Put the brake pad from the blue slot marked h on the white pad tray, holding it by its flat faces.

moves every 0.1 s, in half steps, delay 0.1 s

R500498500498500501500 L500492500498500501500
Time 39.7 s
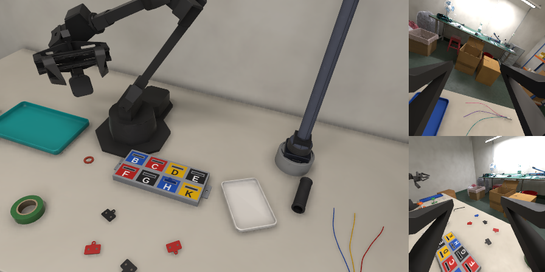C541 R453576372555507417417510446066 L661572267467510406411465528066

R506506498502496506500
R518518498507490514496
R537540497514480527500
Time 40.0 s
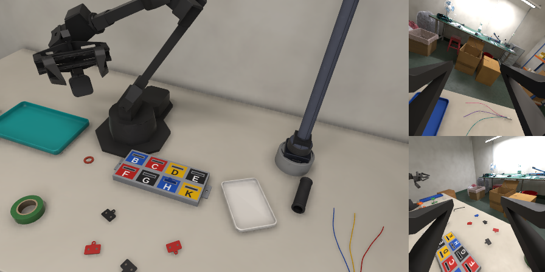C541 R454576372555507417417510445066 L661572267467510406411465528066

R555560496520470540493
R570580493527462550500
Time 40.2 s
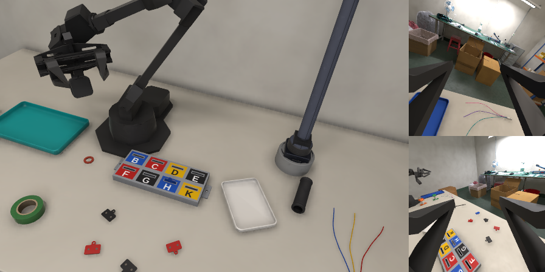C541 R455578372558512420419507442062 L661572267467510406411465528066

R579594492531456556494
R579598492532454558500
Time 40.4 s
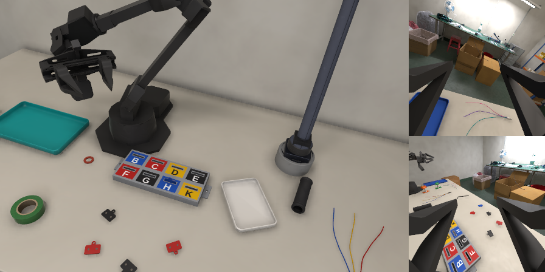C541 R460584371563524426424502435055 L661572267467510406411465528066

R574596495529454557494
R568592497527456554500
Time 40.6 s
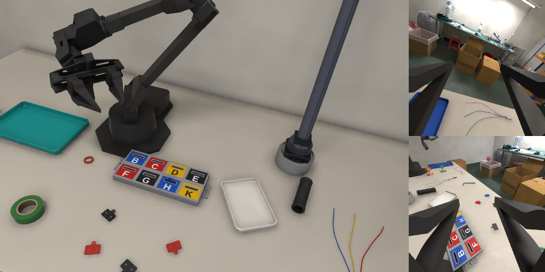C541 R468593370567545441435497424045 L661572267467510406411465528066

R563590496524458549494
R559590494522460546500
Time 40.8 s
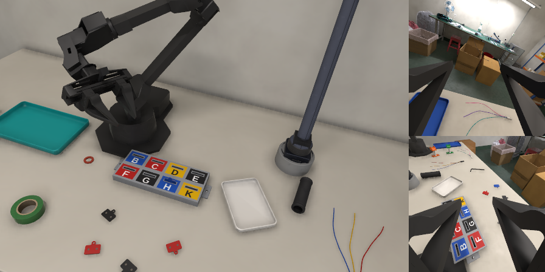C541 R472599370567555450442496419043 L661572267467510406411465528066

R556592493520462544497
R553594493521464541500
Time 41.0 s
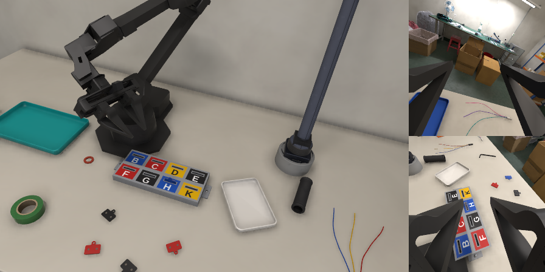C541 R476606370563567461452495413037 L661572267467510406411465528066

R550598492521466539500
R544592494519468535500
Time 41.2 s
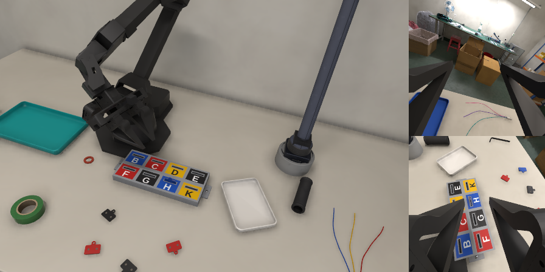C541 R480613369558576471461495408034 L661572267467510406411465528066

R537584494515474529500
R527566496511482519500
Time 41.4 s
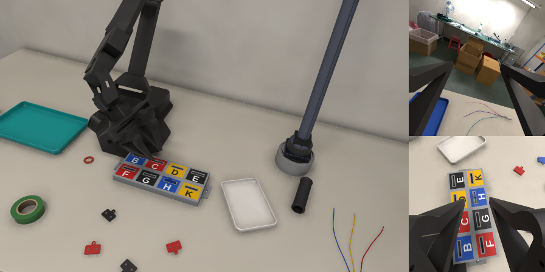C541 R484622368551584482471497404034 L661572267467510406411465528066

R518546498
R510528500503494505500
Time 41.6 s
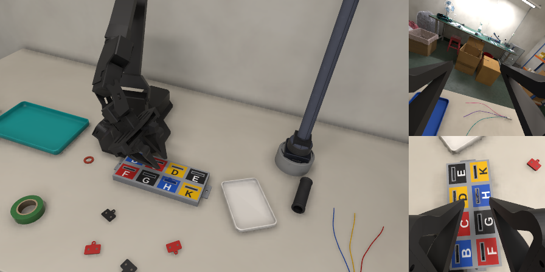C541 R486626368548587486475498403034 L661572267467510406411465528066

hold
hold
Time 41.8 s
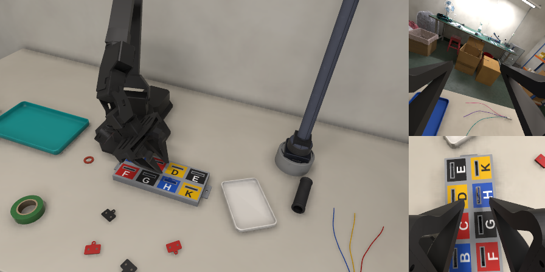C541 R487629368546588487477498403034 L661572267467510406411465528066

hold
R504504499500500500497
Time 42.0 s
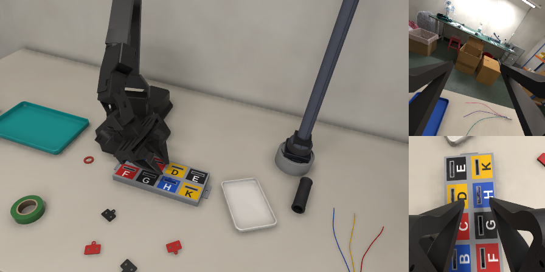C541 R487629368546588488477498403034 L661572267467510406411465528066

R512516497
R523528494500498500493
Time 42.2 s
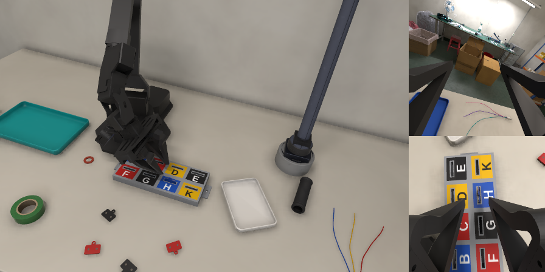C541 R487629368546588488478498403032 L661572267467510406411465528066

R527538494
R525538495500498500493
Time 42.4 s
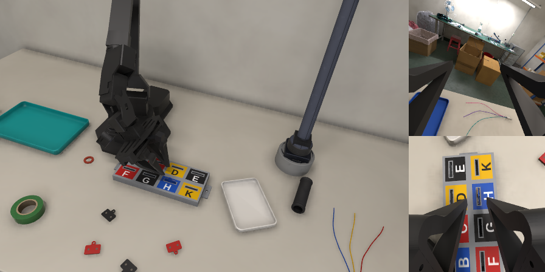C541 R488631367546588488478498403025 L661572267467510406411465528066

R518532498
R511522498
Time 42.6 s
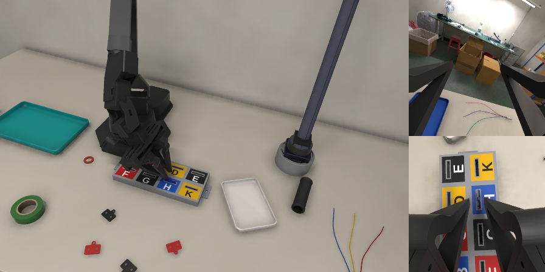C541 R490634366546588488479498402018 L661572267467510406411465528066

R507514500502500499500
R503508501
